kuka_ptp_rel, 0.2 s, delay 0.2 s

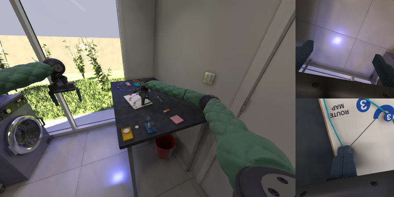R joints 76 49 -72 86 -95 93 -61, 877 -353 23, -1 11 -99, 99 11 0, 0. L joints 98 38 -86 92 96 -98 55, 839 160 200, 0 0 -100, 0 100 0, 110. Torso joints 584. Camera 147 -42 511, 79 -39 -48, -44 -90 0

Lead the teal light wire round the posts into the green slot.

R: PTP_REL {A1 -0.76, A2 0.36, A3 1.07, A4 -0.53, A5 2.33, A6 -0.73, A7 -0.96}
